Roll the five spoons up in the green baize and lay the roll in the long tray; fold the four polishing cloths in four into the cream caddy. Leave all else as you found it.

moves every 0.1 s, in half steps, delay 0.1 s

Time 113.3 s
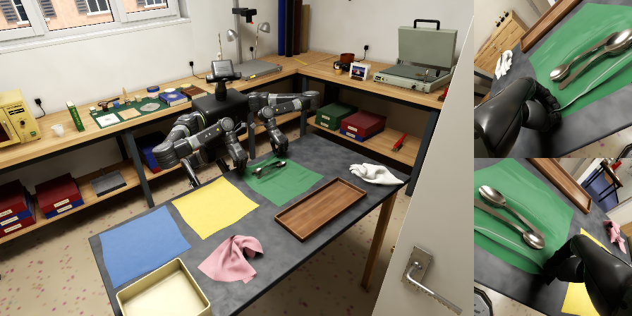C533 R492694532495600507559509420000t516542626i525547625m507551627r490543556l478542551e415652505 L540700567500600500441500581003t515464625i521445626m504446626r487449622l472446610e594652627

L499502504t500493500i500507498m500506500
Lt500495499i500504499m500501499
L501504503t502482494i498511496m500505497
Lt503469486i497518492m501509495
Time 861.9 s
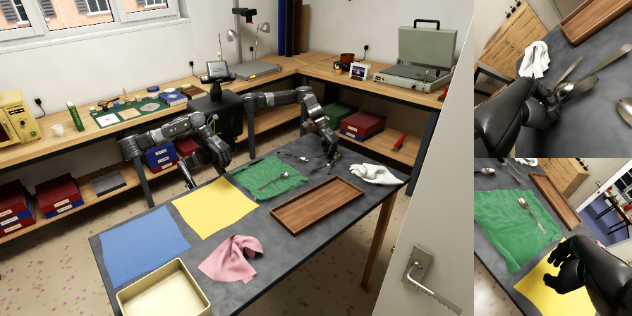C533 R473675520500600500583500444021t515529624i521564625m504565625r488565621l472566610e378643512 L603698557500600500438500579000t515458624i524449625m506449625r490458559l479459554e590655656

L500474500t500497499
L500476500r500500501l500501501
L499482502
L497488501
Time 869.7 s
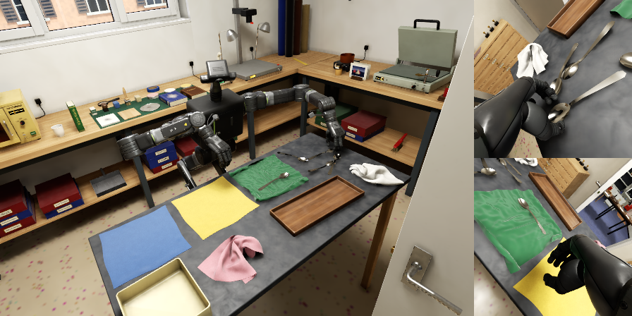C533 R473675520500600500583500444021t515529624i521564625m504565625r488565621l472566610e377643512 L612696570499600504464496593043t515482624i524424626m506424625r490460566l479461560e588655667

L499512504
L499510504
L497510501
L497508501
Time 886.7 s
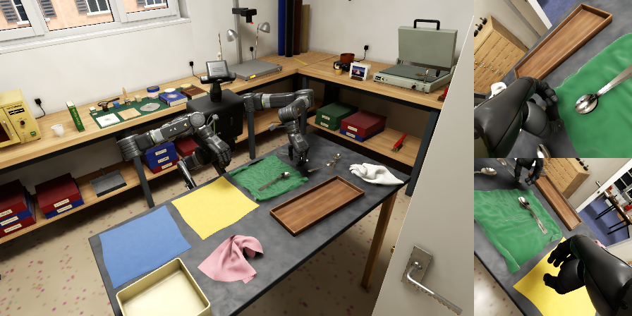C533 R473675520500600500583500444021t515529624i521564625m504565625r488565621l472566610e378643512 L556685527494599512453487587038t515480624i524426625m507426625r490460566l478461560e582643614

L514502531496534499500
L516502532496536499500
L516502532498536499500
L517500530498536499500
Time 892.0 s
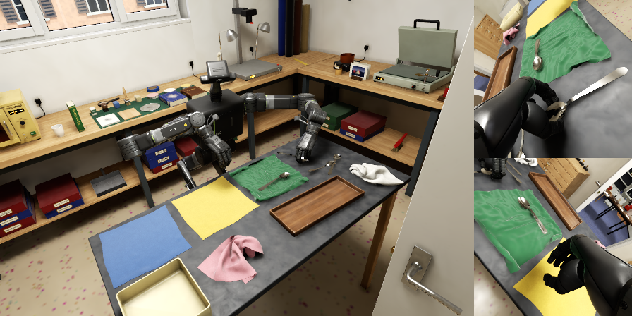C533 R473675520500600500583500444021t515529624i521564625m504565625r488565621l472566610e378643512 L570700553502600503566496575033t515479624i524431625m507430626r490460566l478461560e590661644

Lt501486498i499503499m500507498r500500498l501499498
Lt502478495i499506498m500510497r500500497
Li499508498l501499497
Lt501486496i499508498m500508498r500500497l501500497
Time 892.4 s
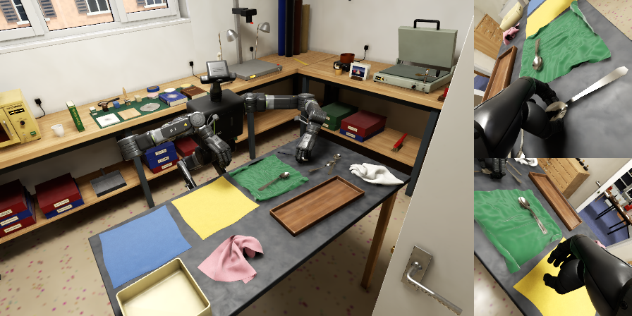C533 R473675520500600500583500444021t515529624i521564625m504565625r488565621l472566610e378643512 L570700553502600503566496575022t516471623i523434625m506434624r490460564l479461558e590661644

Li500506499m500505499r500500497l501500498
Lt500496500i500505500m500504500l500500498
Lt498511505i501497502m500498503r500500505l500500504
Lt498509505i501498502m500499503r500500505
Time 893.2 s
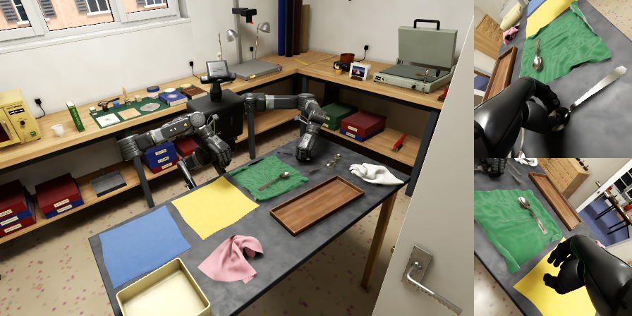C533 R473675520500600500583500444021t515529624i521564625m504565625r488565621l472566610e378643512 L570700553502600503566496575014t515469624i524437625m506443625r490460566l479461560e590661644

Lm500505500
Lm500505500
Lt500493498i499504499m500502498r500500499l500500499
Lt501485496i499508498m500504497r500500497l500500497
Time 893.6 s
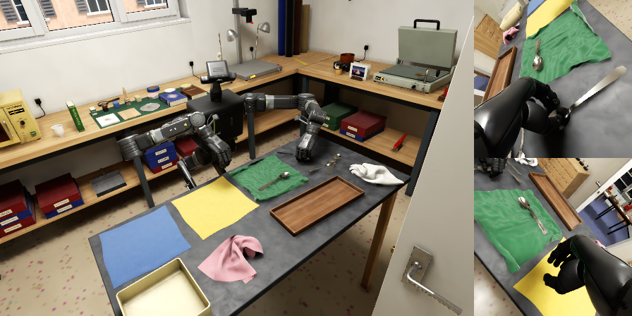C533 R473675520500600500583500444021t515529624i521564625m504565625r488565621l472566610e378643512 L570700553502600503566496575013t515470624i524436626m506447626r490460566l479461560e590661644

Lt502479493i498511497m499506495
Lr500500497
Lm499508496r500500497l501499498
Lt501489497m500509496l501499498
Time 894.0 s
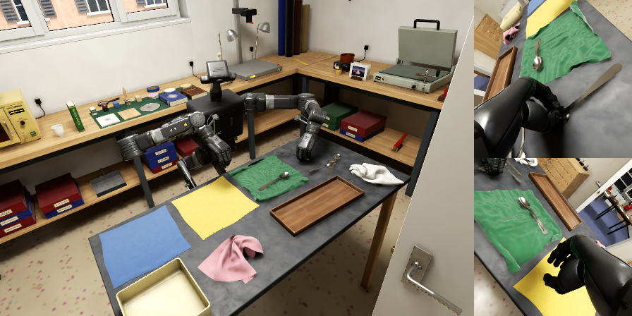C533 R473675520500600500583500444021t515529624i521564625m504565625r488565621l472566610e378643512 L570700553503600503566496575000t516460622i522445623m505448624r490460563l479461557e590661644

Li500503499r500500497l501499498
Li500504498m500510495r500499497l500500498
Lt501485494i499506498m499512494l500500498
Lt501484493i499507497m498513493r500499497l500500498
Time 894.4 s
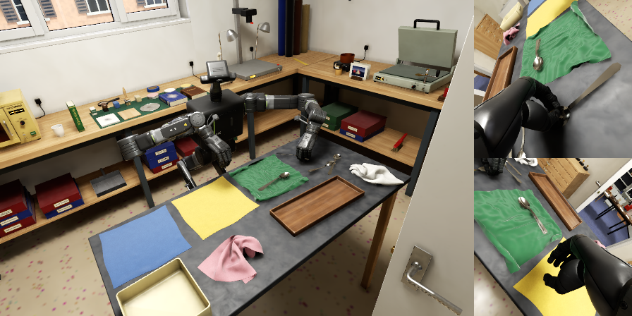C533 R473675520500600500583500444021t515529624i521564625m504565625r488565621l472566610e378643512 L570699553503600503566496575000t516459622i523445623m507448625r490460560l479460554e590661644

L499500502t501483493i499508498m498514493l500499498
Lt501482493r500499498
L497498501l500499499
L497496501
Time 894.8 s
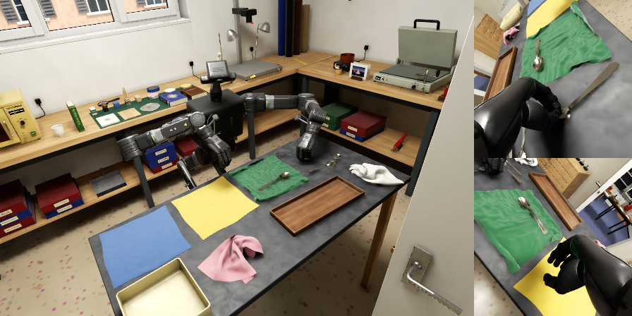C533 R473675520500600500583500444021t515529624i521564625m504565625r488565621l472566610e378643512 L570699553503600503566496575000t515459622i523446624m502450625r490459557l478459552e590661644

L499494502t502482492i498508496r499499499
L499494502
L499492502
L499490502
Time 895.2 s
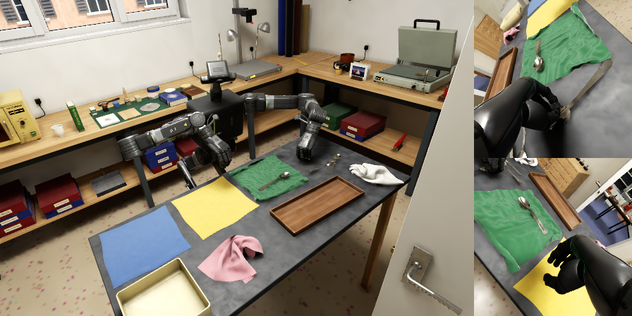C533 R473675520500600500583500444021t515529624i521564625m504565625r488565621l472566610e378643512 L570699553502600503566496575000t515459623i522446624m502451624r490458556l478458551e590661644

L497488501503500499500t500482493m503512493r500499500
L497486501503500497500
L498486499504500495500
L498484499504500495500t498482492m500510494
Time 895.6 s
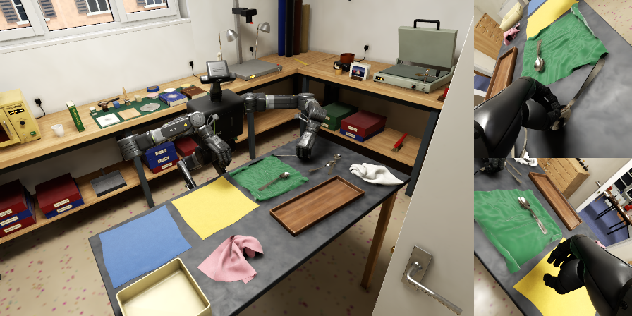C533 R473675520500600500583500444021t515529624i521564625m504565625r488565621l472566610e378643512 L570697553503600504566495575000t517459623i522446624m504452624r490457556l478458551e590660643

L497486501503500497500
L499486502503500497500t497481491m499508495
L499488502503500497500m497507496
hold
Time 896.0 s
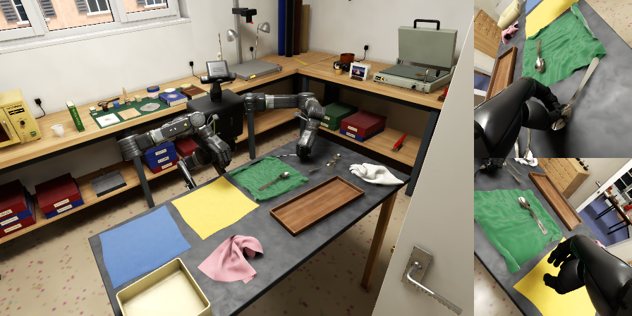C533 R473675520500600500583500444021t515529624i521564625m504565625r488565621l472566610e378643512 L570695553506600507566491575000t518460623i522446624m508452624r490457556l478458551e590659642

L497494501m499509495
hold
hold
Lt496482491
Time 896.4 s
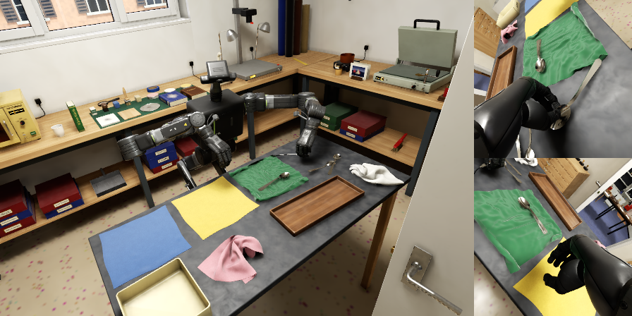C533 R473675520500600500583500444021t515529624i521564625m504565625r488565621l472566610e378643512 L570694553507599508566490575000t517459623i522445624m505452624r490457556l478458551e590658641

hold
hold
L500496500502500501500
L500494500
L499490502504500500500
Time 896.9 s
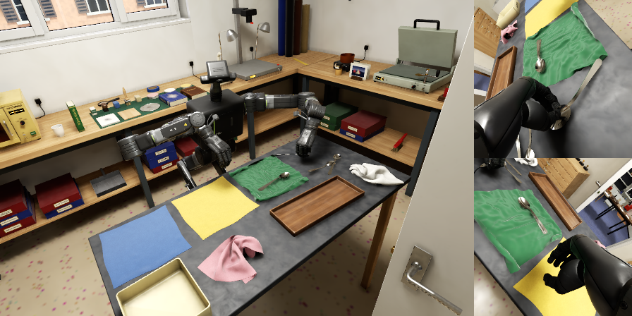C533 R473675520500600500583500444021t515529624i521564625m504565625r488565621l472566610e378643512 L570694553506599508566490575000t516459623i522445624m505452624r490457556l478458551e590658641

L501486503504500500500t495482492i499509496
L501484503506500500500
L502482501508498501500
L499480502508498501500
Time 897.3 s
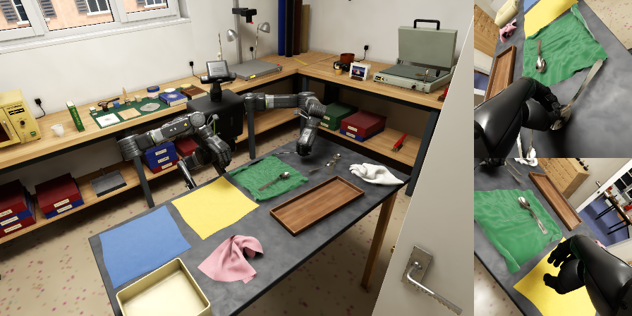C533 R473675520500600500583500444021t515529624i521564625m504565625r488565621l472566610e378643512 L571692553506599511566487574000t516459623i523446624m505452624r490457556l478458551e590657639

L501480503508500501500
L501480503509500499500
L502480501509500499500
L502482501508498501500
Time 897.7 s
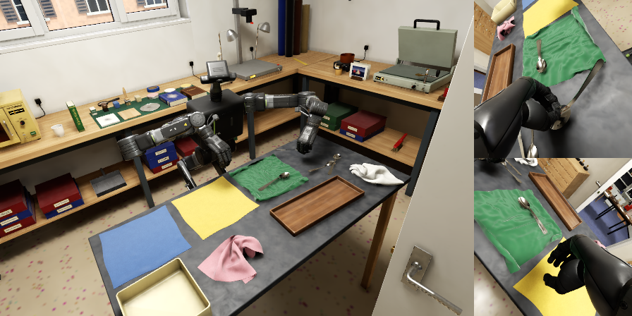C533 R473675520500600500583500444021t515529624i521564625m504565625r488565621l472566610e378643512 L571688554506598517565483574000t516459623i523446624m505452624r490457556l478458551e590655636

L500484500506498500500
L499486502504500500500
L499490502503500499500
L499494502502500501500t494482492
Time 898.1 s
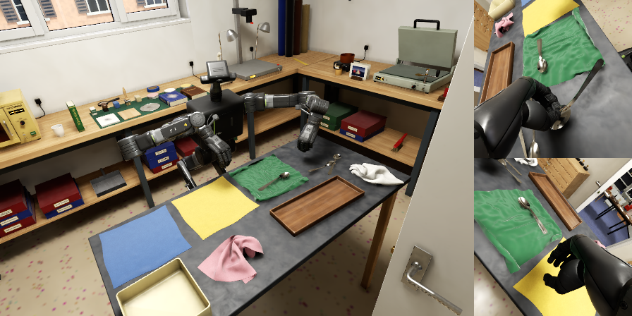C533 R473675520500600500583500444021t515529624i521564625m504565625r488565621l472566610e378643512 L571685554506597522565480574000t516459623i523446624m505452624r490457556l478458551e589653633

hold
L499498502
hold
hold
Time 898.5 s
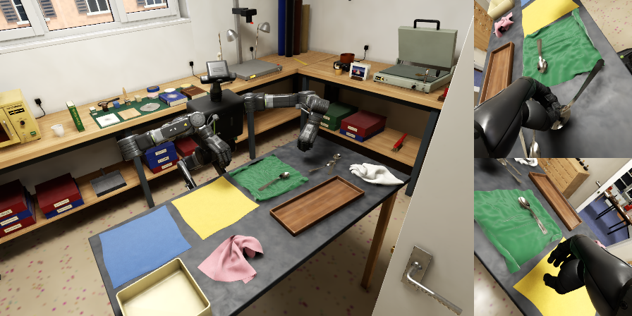C533 R473675520500600500583500444021t515529624i521564625m504565625r488565621l472566610e378643512 L571685554506597523565479573000t516460623i523446623m505452624r490457556l478458551e589653633

L496498499500498500500
L495498496500494500500
L490498488503490499500
L487498482503486499500
L484498475503480499500t493482492
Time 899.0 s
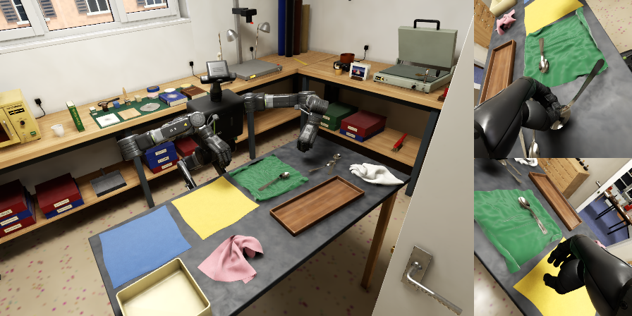C533 R473675520500600500583500444021t515529624i521564625m504565625r488565621l472566610e378643512 L570685551504597524560478577000t516460623i523446623m505452624r490457556l478458551e589652631

L482498474503476499500e495488479
L479498471504476500500e493486478
L481496471504476500500
L481498471502476501500
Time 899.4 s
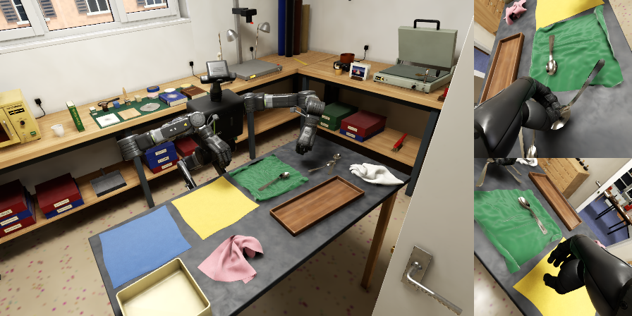C533 R473675520500600500583500444021t515529624i521564625m504565625r488565621l472566610e378643512 L566685546501596527548476584000t515460623i523446623m505451624r490457556l478458551e588651628

L480498473502478501500
L479498471503478499500
L479496471504476500500
L479498471504476500500
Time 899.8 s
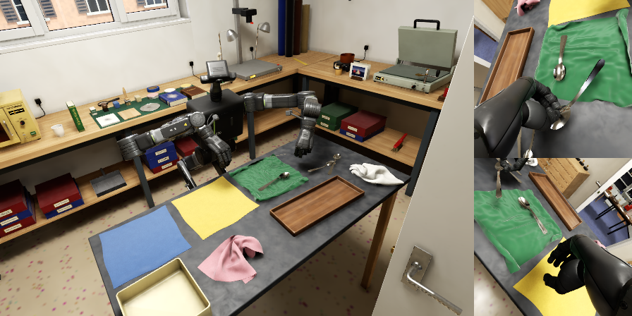C533 R473675520500600500583500444021t515529624i521564625m504565625r488565621l472566610e377643512 L562685540497596529535474590000t515460623i523446623m505451624r490457556l478458551e587649623

L479498471504476501500
L477500470502476501500
L476500467502476501500t493481491
L472502466504478501500
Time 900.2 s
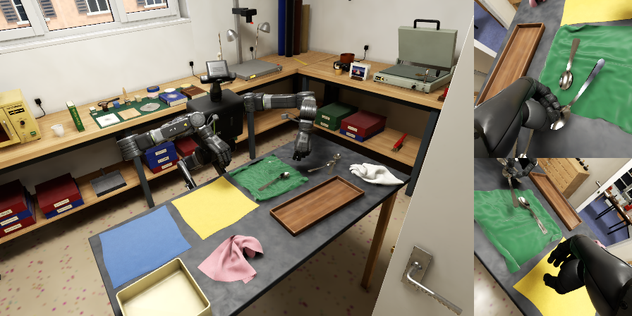C533 R473675520500600500583500444021t515529624i521564625m504565625r488565621l472566610e377643512 L558685534491595530519472594000t515460623i523446623m505451624r490457556l478458551e584648617

L472504466506478500500e482486463
L473504469506476500500
L473502469504476501500
L472502466504476501500
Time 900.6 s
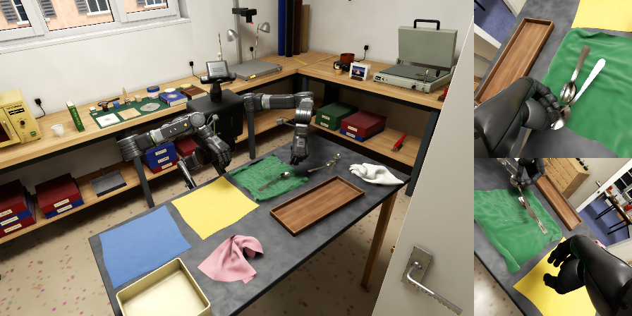C533 R473675520500600500583500444021t515529624i521564625m504565625r488565621l472566610e378643512 L552686527486594532505468595000t515460623i523446623m505451624r490457556l478458551e581646610

L472504466504478501500
L475504469504478501500
L478504474503480503500
L482506480501484503500
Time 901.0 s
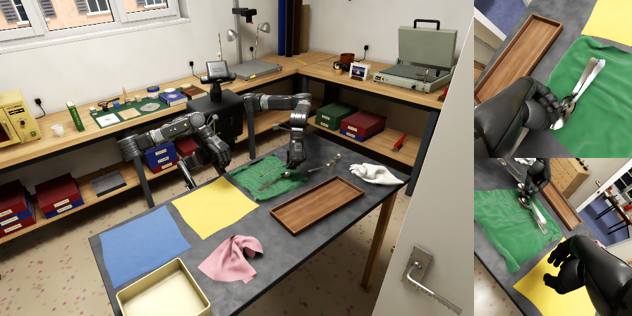C533 R473675520500600500583500444021t515529624i521564625m504565625r488565621l472566610e378643512 L547687521480592533491465593000t515460623i523446623m505451624r490457556l478458551e577645603

L486508486502490501500
L494510493500494500500
L494510498500496500500
L496510500
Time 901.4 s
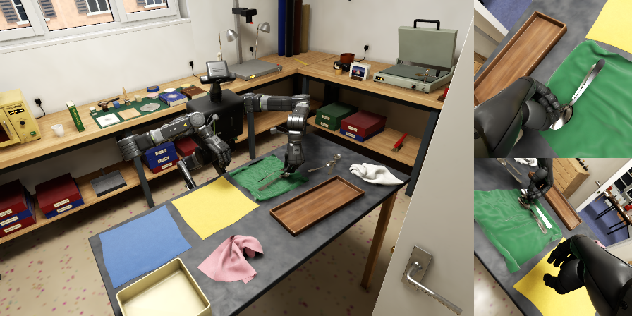C533 R473675520500600500583500444021t515529624i521564625m504565625r488565621l472566610e378643512 L544690518477592532484464592000t515460623i523446623m505451624r490457556l478458551e575646600

L496510500500498500500
L498510499
L498508499
L499506502500498500500
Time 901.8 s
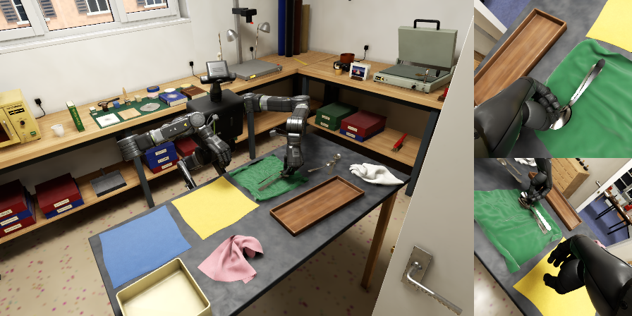C533 R473675520500600500583500444021t515529624i521564625m504565625r488565621l472566610e378643512 L543692517476592532483464592000t515460623i523446623m505451624r490457556l478458551e574647599

hold
L501500503
hold
hold
hold
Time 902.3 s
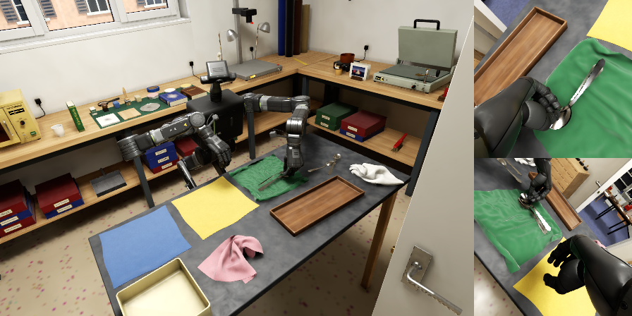C533 R473675520500600500583500444021t515529624i521564625m504565625r488565621l472566610e378643512 L543693517476592532483464592000t515460623i523446623m505451624r490457556l478458551e574647599

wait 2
L501500503
L501502503
L501504503
L501504503500498500500
L500504504
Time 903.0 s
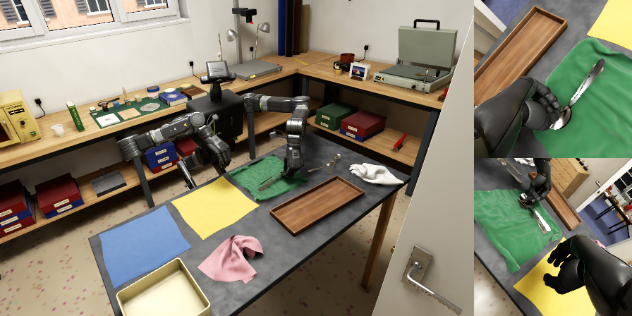C533 R473675520500600500583500444021t515529624i521564625m504565625r488565621l472566610e378643512 L543693517476592532483464592000t515460623i523446623m505451624r490457556l478458551e574648599

L502504505
L503504503
L501504503500498500500
L501504503e499498497
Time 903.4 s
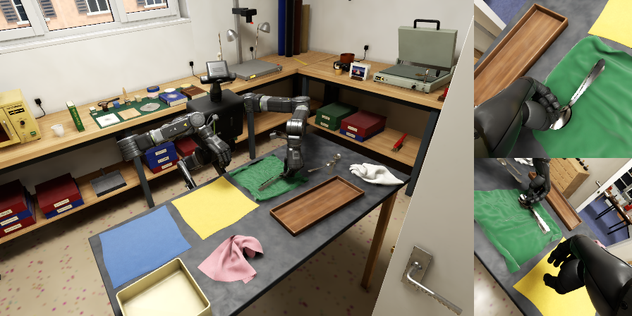C533 R473675520500600500583500444021t515529624i521564625m504565625r488565621l472566610e378643512 L544695517476592532482464591000t515460623i523446623m505451624r490457556l478458551e575648600

Le500496500
hold
hold
hold
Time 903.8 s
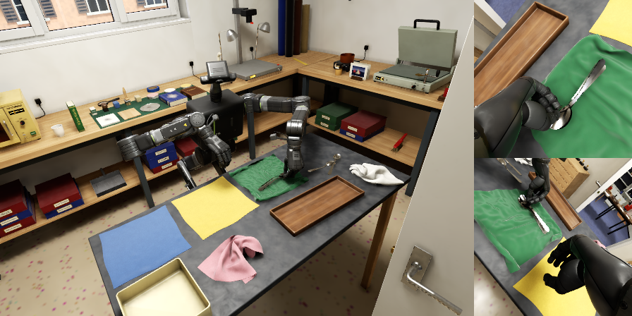C533 R473675520500600500583500444021t515529624i521564625m504565625r488565621l472566610e378643512 L544696517476592532481463591000t515460623i523446623m505451624r490457556l478458551e575648600

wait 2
Lt494486494i499507498m500508496
Lt498495498i500502499m500503499
Lt500501500i500499500m500499500
Lt500501500i500498500
Lt499502500i500498500m500498500
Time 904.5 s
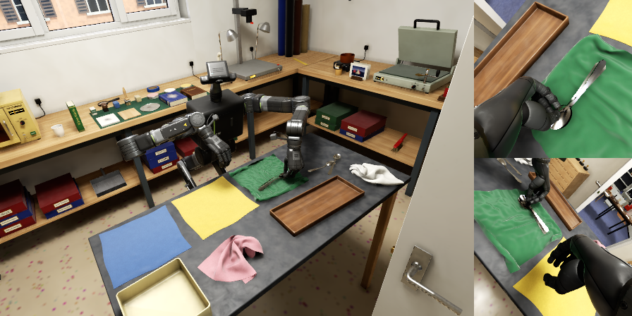C533 R473675520500600500583500444021t515529624i521564625m504565625r488565621l472566610e378643512 L544696517476592532481463591000t516461623i523445624m504451625r490457556l478458551e575648600

Lt499502500i500498500m500497500
Lt499506500i500494500m500492500r500501501l500501501
Lt500507500i500492501m501488500r500500503l500500503
Li501493501r500501504l501502505
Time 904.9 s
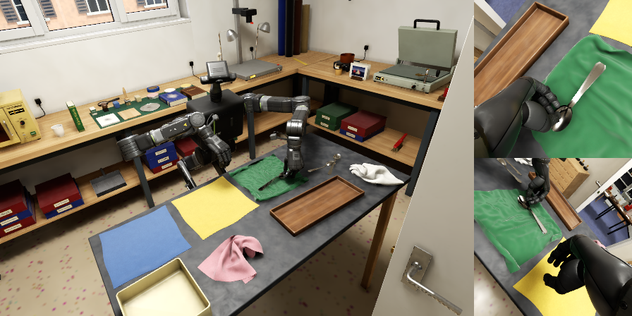C533 R473675520500600500583500444021t515529624i521564625m504565625r488565621l472566610e378643512 L544696517476592532481463591004t515464623i523442624m504447625r490457556l478458551e575648600

Lt500504501i501497501m501493501r500501503l500501503
Lm501497501r500503504l501503504
Lr500502504
Ll501501503
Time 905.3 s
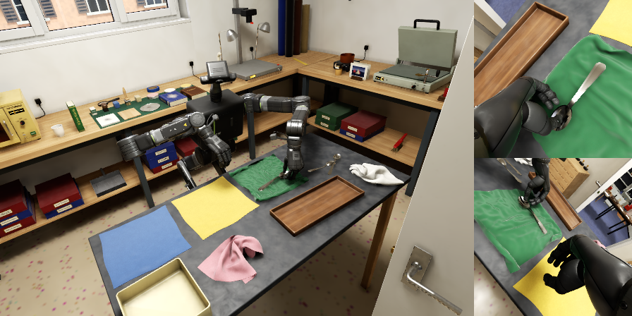C533 R473675520500600500583500444021t515529624i521564625m504565625r488565621l472566610e378643512 L544696517476592532481463591019t515470624i524436625m506436625r490460562l478461557e575648600

Lr500500502
Lr500500502
Ll500499501
Lr500500502
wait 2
